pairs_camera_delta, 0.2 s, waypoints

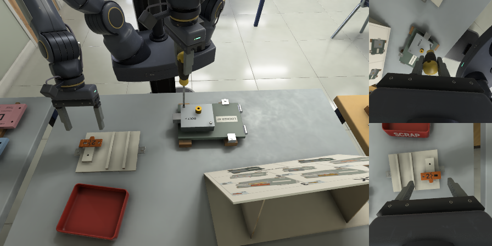R -299 7 614, 3 86 51, -100 3 0, 88. L -3 -153 541, -1 59 81, -50 -70 51, 33. Base. Camera 582, -2 -58 -82

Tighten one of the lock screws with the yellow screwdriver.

R: position x=+0 y=+0 z=+0 | L: position x=+1 y=+2 z=+2 rotation rx=+0.6 ry=+17.7 rz=+24.8 grip=-10 | base forward=+0 left=+0 turn_left=+0.0
